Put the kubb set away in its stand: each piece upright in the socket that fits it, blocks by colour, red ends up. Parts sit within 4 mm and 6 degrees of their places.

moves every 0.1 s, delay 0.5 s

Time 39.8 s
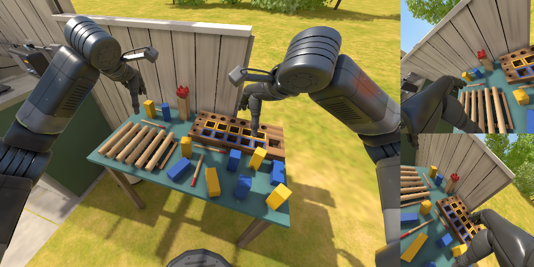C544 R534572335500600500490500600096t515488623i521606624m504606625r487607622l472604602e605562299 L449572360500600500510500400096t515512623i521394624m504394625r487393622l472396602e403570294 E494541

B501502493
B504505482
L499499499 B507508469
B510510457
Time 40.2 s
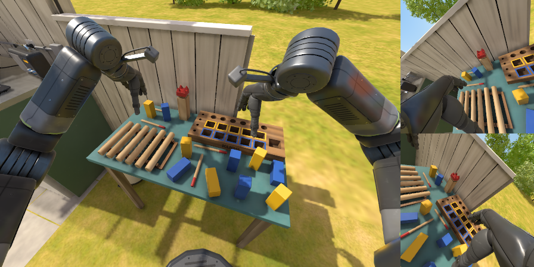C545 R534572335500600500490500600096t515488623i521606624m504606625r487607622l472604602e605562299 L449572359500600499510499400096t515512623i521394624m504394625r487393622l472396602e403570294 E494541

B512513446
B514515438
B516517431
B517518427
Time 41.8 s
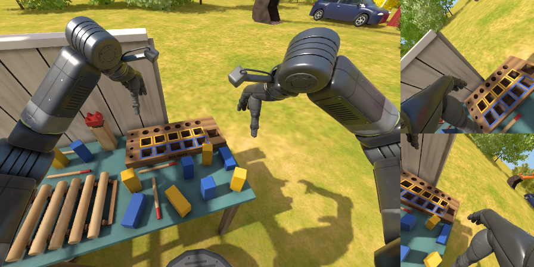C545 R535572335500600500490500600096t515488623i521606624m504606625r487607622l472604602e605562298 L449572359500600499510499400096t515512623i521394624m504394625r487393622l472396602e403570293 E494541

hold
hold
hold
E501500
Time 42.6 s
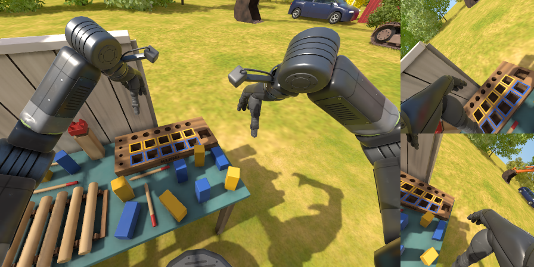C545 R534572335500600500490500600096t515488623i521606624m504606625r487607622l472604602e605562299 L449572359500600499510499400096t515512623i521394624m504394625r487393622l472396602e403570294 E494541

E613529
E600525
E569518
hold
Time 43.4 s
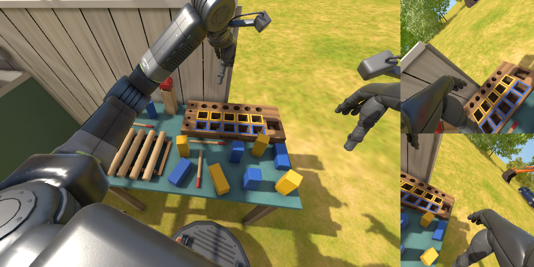C552 R587569300500600500547500588096t515488623i521606624m504606625r487607622l472604602e626559231 L529569367500600499453499411096t515512623i521394624m504394625r487393622l472396602e455567337 E528549

hold
hold
hold
Li501500500r500513502l500503502
Li502500500m501500500r500540494l502524507
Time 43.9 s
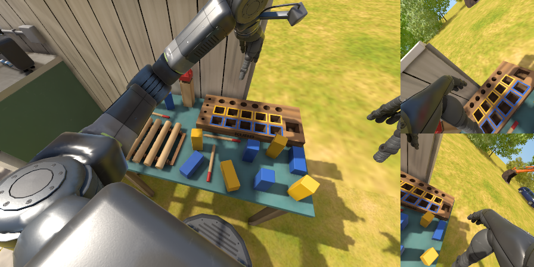C553 R591569295500600500551500586096t515488623i521606624m504606625r487607622l472604602e626559224 L537569365500600499449499414096t515512623i521394624m504394625r487393622l472396602e461567339 E531550

Li502500500m502500500r502561468l506556494
Lr503551450l507561465
Lr502524453l504538454
Lr501505474l501510464
Ll500499488
Ll501500497
Ll501500498
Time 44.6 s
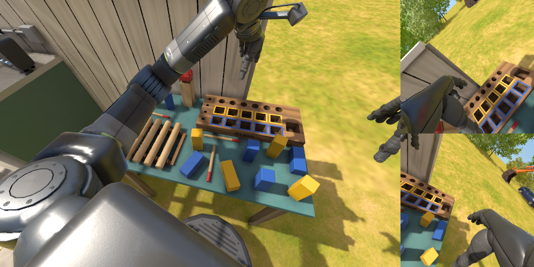C553 R591569295500600500551500586096t515488623i521606624m504606625r487607622l472604602e626559224 L537569365500600499449499414096t515512623i523395624m505394625r488448604l476439605e461567340 E531550

Ri501500500r500487501l500497502
Ri502500500m501500500r500460494l502476507
Ri502500500m502500500r502439468l506444494 Ll500499499
Rm502500500r503449451l507439465
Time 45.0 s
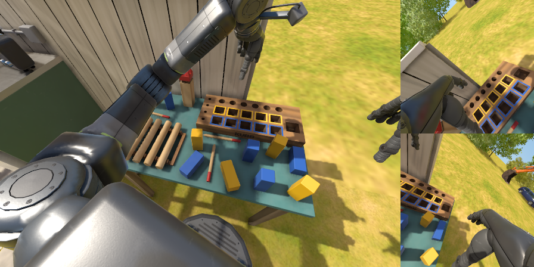C553 R591569295500600500551500586096t515488623i521606624m504606625r487607622l472604602e626559224 L537569365500600499449499414096t515512623i523394624m506394625r490460567l479462562e461567340 E531550

Rr502476453l504462454
Rr501495474l501490464
Rl500500488
Rl501500498 Lt500499500i501503501m500501500
Rl501500498 L489506497499505500500t500494501i501510501m500507500
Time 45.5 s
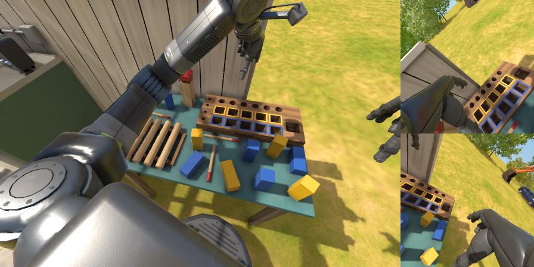C553 R591569295500600500551500586096t515488623i523605624m505606625r488552603l476561605e626559224 L537569365500600499449499414096t515512623i523394624m506394625r490460567l479461560e461567340 E531550

Rl501500498 L476515494497511501500t500488501i500515501m500512500
L464524492496515501500t500486501i500512500m500512500
Rl500501499 L460527490495518501500t500488500i500511500m500512500
L458529489495520501500t500490500i500511500m500512500
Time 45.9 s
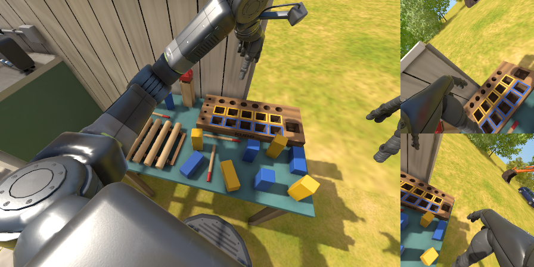C553 R591569295500600500551500586096t515488623i523606624m506606625r490540567l478538562e626559224 L537569365500600499449499414096t515512623i523395624m506394625r490460567l479461560e461567340 E531550

L458529489495520501500t500488500i500512500m500512500
L458530490495519501500t500488500i500504500m500512500
L459529490494519501500t500496500i500505500m500505500
L458530489494520502500t500497500m500504500
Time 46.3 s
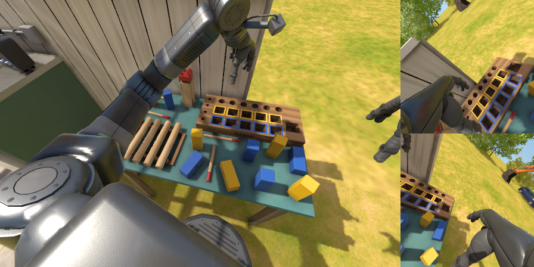C553 R591569295500600500551500586096t515488623i523606624m506606625r490540567l479538561e626559224 L526576363498600496436495423076t515499624i524410625m506406625r490460567l479461560e446574338 E531550

L458529489495520502500t499500500i500501500m500501500
L459529489495519501500t500490499i500504499m500506499r500499498l500500499
L459529489495519501500t500498500i500501500m500501500r500499500l501500500
L460529490495519502500i500499500
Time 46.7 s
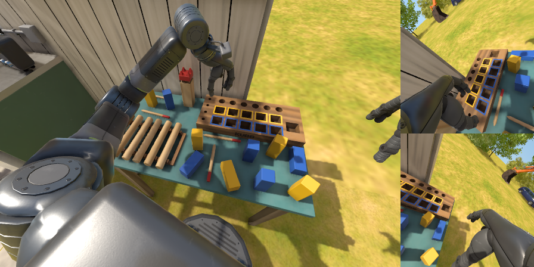C553 R591569295500600500551500586096t515488623i523606624m506606625r490540567l479539560e626559224 L509589358495599490417490445049t515485624i524421626m506421625r490460567l479461560e427581332 E531550

L459530490495520502500i500499500l500500501
L460530489495520501500t500501500
L460530489495520501500
L466532490495520502500
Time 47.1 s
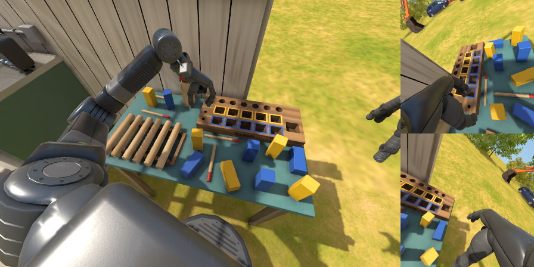C553 R591569295500600500551500586096t515488623i523606624m506606625r490540567l479539560e626559224 L492601354489598485406485470041t515481624i524425625m506425625r490460566l478461559e410583323 E531550

L472535492495519502500
L482536494496516502500
L491534497497511501500
L497523498498506501500
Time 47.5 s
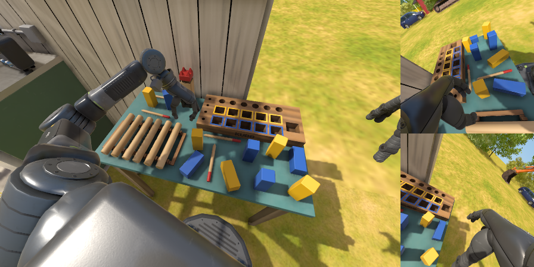C553 R591569295500600500551500586096t515488623i523606624m506606625r490540567l479539560e626559224 L475614350483597482402482499043t515483624i524424625m506424625r490459566l478461560e399581316 E531550

L500510499
hold
L500498499501500500500
L500498499
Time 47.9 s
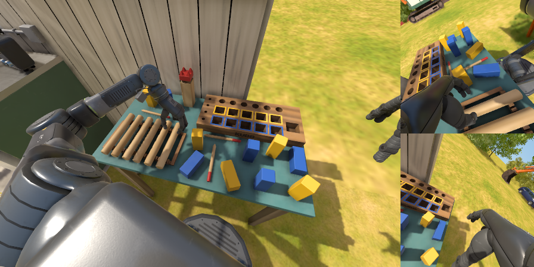C553 R591569295500600500551500586096t515488623i523606624m506606625r490540567l479539560e626559224 L465628347476595480405481524043t515482624i524424625m506424625r490459566l478461560e399584313 E531550

hold
hold
hold
L501498499
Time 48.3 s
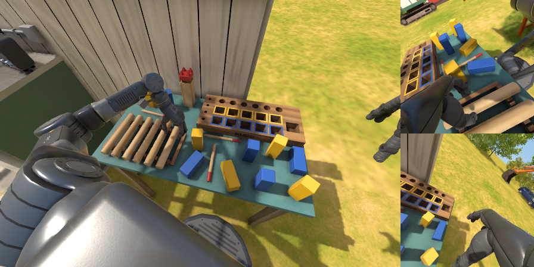C553 R591569295500600500551500586096t515488623i523606624m506606625r490540567l479539560e626559224 L464633347475595480406481528043t515482624i524424625m506424625r490459566l478461560e399585313 E531550

hold
L501498498
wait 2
L498508497
L496518496
L495522495
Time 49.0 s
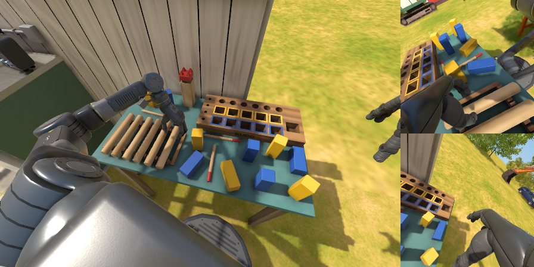C553 R591569295500600500551500586096t515488623i523606624m506606625r490540567l479539560e626559224 L465633347475595481406481527043t515482624i524424625m506424625r490459566l478461560e399585313 E531550

L496518497500500500500
L497514498
L497511498
hold
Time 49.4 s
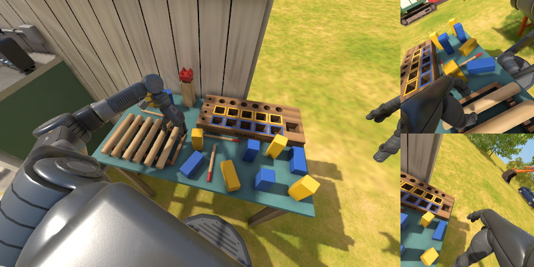C553 R591569295500600500551500586096t515488623i523606624m506606625r490540567l479539560e626559224 L464636346475595480406481527043t515482624i524424625m506424625r490459566l478461560e399585312 E531550

L500501499
hold
hold
Lt500495500i500504500m500505500
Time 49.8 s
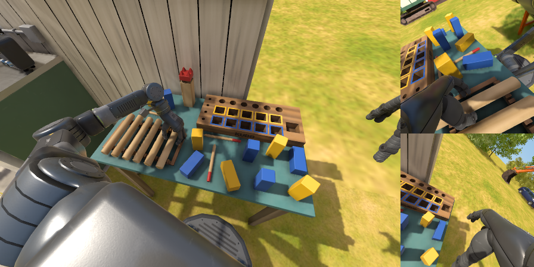C553 R591569295500600500551500586096t515488623i523606624m506606625r490540567l479539560e626559224 L462643345475595480406481527043t515482624i524424625m506424625r490459566l478461560e398587311 E531550

hold
Lt500495500i500504500m500505500
Lt500496500i500504500m500505500
Lt500496500i500504500m500505500
Lt500496500i500504500m500505500
Lt500501500i500504500m501500500
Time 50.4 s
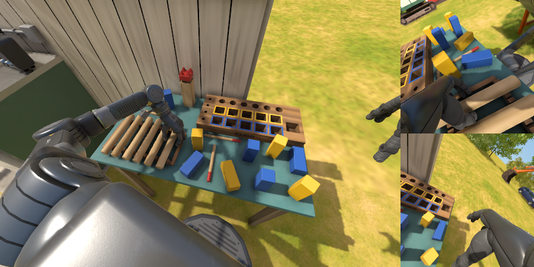C553 R591569295500600500551500586096t515488623i523606624m506606625r490540567l479539560e626559224 L462644345475595480406481527037t515479624i524427625m506427625r490459566l478461560e398587311 E531550

Lt500499499i500499500m500501499
Lt501485496i499505498m500507497r500500498l501500498
Lt503471491i498511497m499514495r500500497l501500497
Lt504464486i498517495m499518493
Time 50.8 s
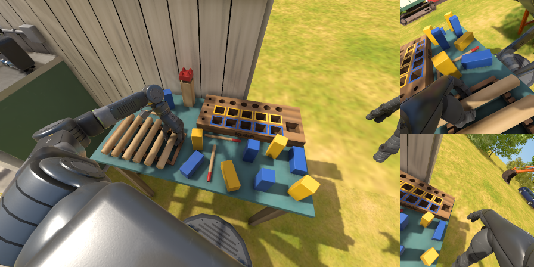C553 R591569295500600500551500586096t515488623i523606624m506606625r490540567l479539560e626559224 L462643345475595480406481527029t515476625i524431625m506432626r490459566l478461560e398587311 E531550

Lr500500497l501500497
L500492499i498517494m500518492r500500497
L500479499l501500498
L501465500r500500497l500500498
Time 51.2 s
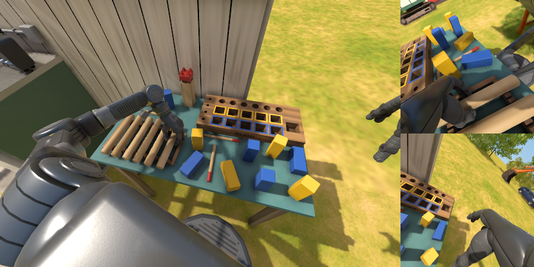C553 R591569295500600500551500586096t515488623i523606624m506606625r490540567l479539560e626559224 L462644345475595480406481527026t515474624i523432625m506433625r490459565l479461558e398587311 E531550

L500455500
L505449500501500499500i498517495r500500497l500500498
L512448502503500499500
L523452504507501498500r500499498l500499498
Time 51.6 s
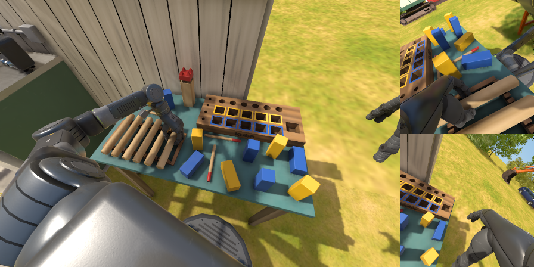C553 R591569295500600500551500586096t515488623i523606624m506606625r490540567l479539560e626559224 L462640345475595480406481528025t515473624i523433625m507433625r490460561l479461555e398586311 E531550

L534459507511501496500
L542465509513501494500
L546471510514501494500r499499499l500499499
L547474511515502494500
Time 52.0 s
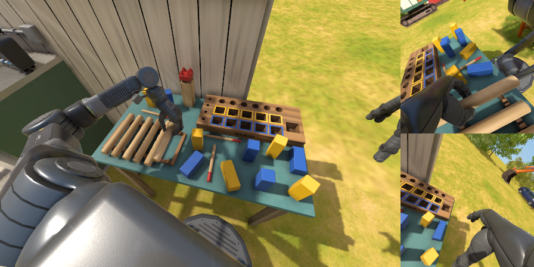C553 R591569295500600500551500586096t515488623i523606624m506606625r490540567l479539560e627559224 L464621346476596483406481527025t515473624i523433625m507433625r490460559l479461553e397580314 E531550

L548476511516502494500
L548476511516501494500r500499499l500499500
L549476511516501493500
L548476511516502493500
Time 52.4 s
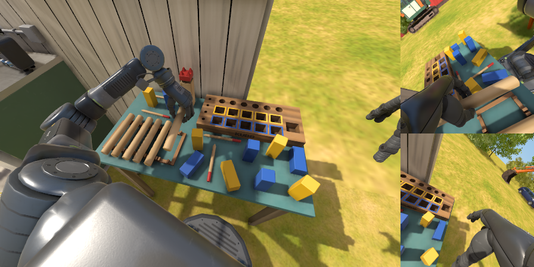C553 R591569295500600500551500586096t515488623i523606624m506606625r490540567l479539560e626559224 L480607350483598500405483525025t515473624i523433625m507433625r490459557l479460552e406582321 E531550

L548477511516502493500
L549479511517502493500
L550482511517502494500
L551487512517501494500
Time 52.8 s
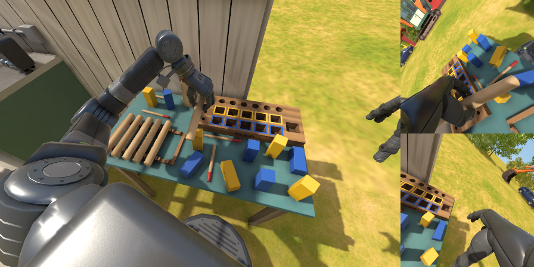C553 R591569295500600500551500586096t515488623i523606624m506606625r490540567l479539560e626559224 L500597356491597522404486524025t515473624i523433625m507433625r490458556l478458551e421584329 E531550

L551493512517501493500
L551499512516502493500
L552503513517502493500
L551507513517502493500
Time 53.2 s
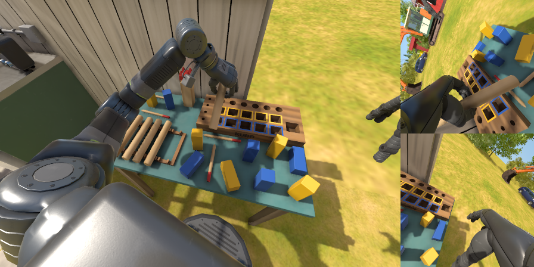C553 R591569295500600500551500586096t515488623i523606624m506606625r490540567l479539560e626559224 L521589362501590544404489524025t515473624i523433625m507433625r490458556l478458551e436583334 E531550

L551511513516502493500
L551513513516502493500
L551514514516501493500
L550514514516501494500
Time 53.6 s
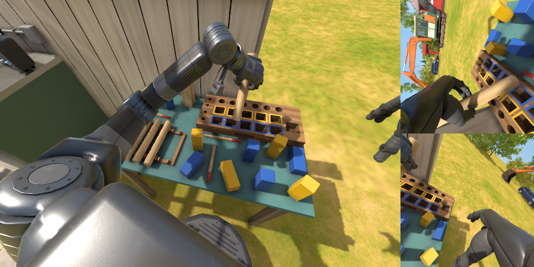C553 R591569295500600500551500586096t515488623i523606624m506606625r490540567l479539560e626559224 L543587368509577563403492524025t515473624i523433625m507433625r490458556l478458551e450585335 E531550

L550514514517502494500
L550514513517502493500
L550514514516502493500
L542515512513502494500
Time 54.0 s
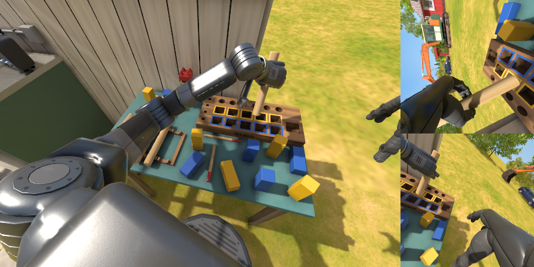C553 R591569295500600500551500586096t515488623i523606624m506606625r490540567l479539560e626559224 L565591374517560578403496524025t516473624i523433625m507433625r490458556l478458551e464589332 E531550

L530518509510501496500
L515518505506500498500
L505511502
Lt502466486i499517494r500499499
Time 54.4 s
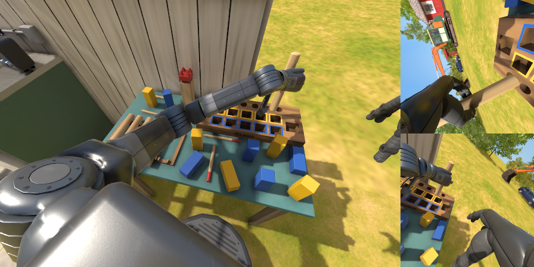C553 R591569295500600500551500586096t515488623i523606624m506606625r490540567l479539560e626559224 L586596381523539589403499526025t516473624i523433625m507433625r490458556l478458551e479592326 E531550

L497500500
hold
L497500500
L495504501501501499500
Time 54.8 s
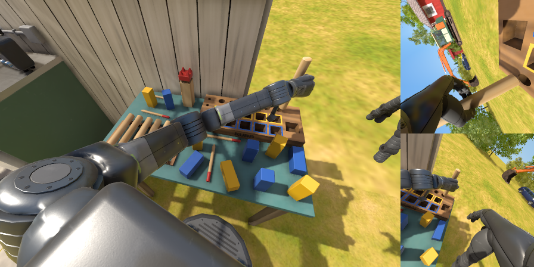C553 R591569295500600500551500586096t515488623i523606624m506606625r490540567l479539560e625559224 L595601383525529592404499526025t516473624i523433625m507433625r490458556l478458551e487593321 E531550

L492508502502501499500
L493509502
L497507500
L499507500
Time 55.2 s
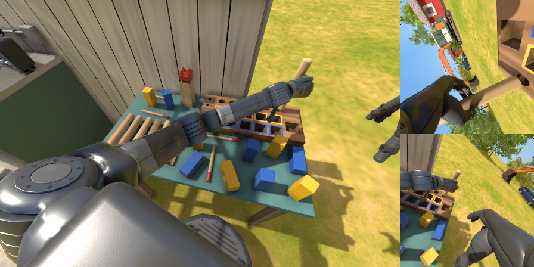C553 R591569295500600500551500586096t515488623i523606624m506606625r490540567l479539560e626559224 L595602383525529592404500526025t515473624i525433625m507433625r490457556l478458551e487593321 E531550

L499506499
L498505500t505466486i497515495m498519492
hold
hold
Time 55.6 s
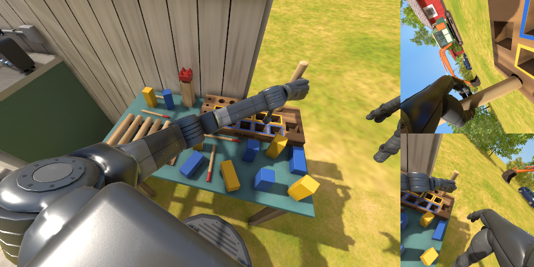C553 R591569295500600500551500586096t515488623i523606624m506606625r490540567l479539560e626559224 L593605384526527593404500527025t515473624i525433625m507433625r490457556l478458551e485596320 E531550

hold
hold
L498497500t508466486i498516495
L497492500
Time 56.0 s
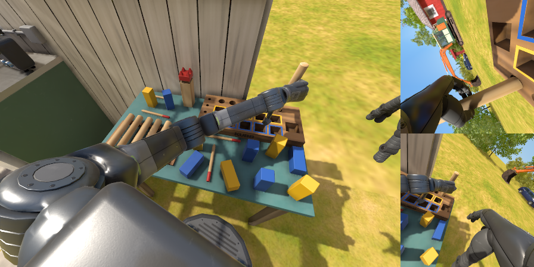C553 R591569295500600500551500586096t515488623i523606624m506606625r490540567l479539560e626559225 L594606384527527593404500527025t513473624i524434625m506433625r490457556l478458551e485596320 E531550

L498491500
hold
hold
hold
Lt502465486m499517493
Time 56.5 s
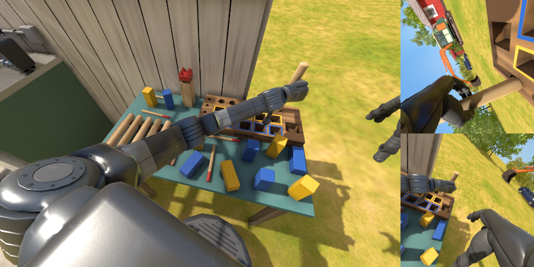C553 R591569295500600500551500586096t515488623i523606624m506606625r490540567l479539560e626559224 L593606384526527593404500527025t514473624i524433625m506433625r490457556l478458551e485596320 E531550

hold
L498498500
L497498500
Lt501465486
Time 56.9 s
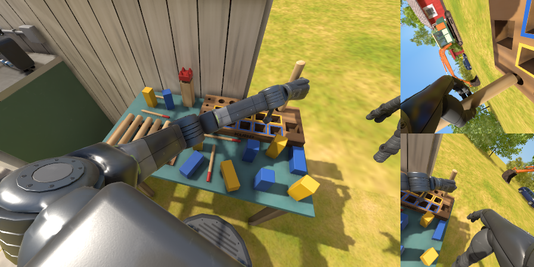C553 R591569295500600500551500586096t515488623i523606624m506606625r490540567l479539560e626559224 L593604384526527593404500527025t518474624i524433625m506434625r490457556l478458551e485595320 E531550

L497499500
L498499500
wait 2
L500498499502499503500
L501498498503499505500
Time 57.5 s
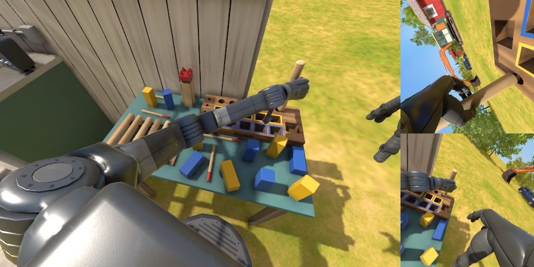C553 R591569295500600500551500586096t515488623i523606624m506606625r490540567l479539560e626559224 L593604384526527593404500527025t517474624i523433625m506434625r490457556l478458551e484595321 E531550

L501501498502500504500
L500504499t501466486
L499506499
L499506499
